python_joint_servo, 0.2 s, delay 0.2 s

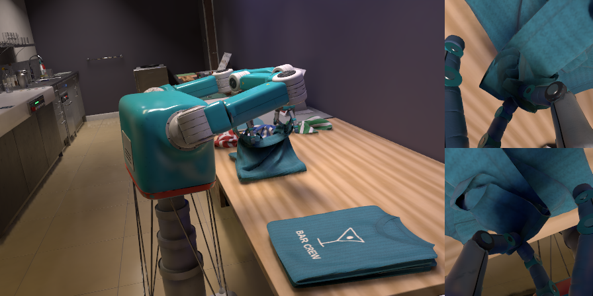R joints 103 26 -71 108 -80 84 100, 327 36 950, 0 10 -99, -100 -6 -1, 0, tips 0 -7 121, 75 0 122, 0 5 120, -75 0 122. L joints 99 25 -71 69 -85 97 -112, 515 38 949, 0 5 -100, -100 -5 0, 1, tips 0 8 120, 76 0 122, 0 -7 120, -76 0 122. Torso joints 360. Base. Camera -268 -1344 1357, 33 90 -29, 92 -37 -11
right.servo_j([1.790, 0.459, -1.244, 1.877, -1.394, 1.460, 1.737])
right.gripper.move(0.000)
right.move_thumb(0.000, -0.007, 0.121)
right.move_index(0.075, 0.000, 0.122)
right.move_middle(0.000, 0.005, 0.120)
right.move_ring(-0.075, 0.000, 0.122)
left.servo_j([1.723, 0.438, -1.248, 1.208, -1.487, 1.691, -1.962])
left.gripper.move(0.001)
left.move_thumb(0.000, 0.008, 0.120)
left.move_index(0.076, 0.000, 0.122)
left.move_middle(0.000, -0.007, 0.120)
left.move_ring(-0.076, 0.000, 0.122)
torso.move(0.360)
base.move(0.000, 0.000, 0.000)

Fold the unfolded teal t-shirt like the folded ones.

right.servo_j([1.780, 0.356, -1.279, 1.780, -1.463, 1.391, 1.848])
right.move_thumb(0.000, 0.017, 0.101)
right.move_middle(0.000, -0.026, 0.090)
left.servo_j([1.684, 0.465, -1.269, 1.230, -1.516, 1.671, -2.096])
left.gripper.move(0.000)
left.move_thumb(0.000, -0.015, 0.102)
left.move_index(0.075, 0.000, 0.122)
left.move_middle(0.000, 0.025, 0.090)
left.move_ring(-0.076, 0.000, 0.121)
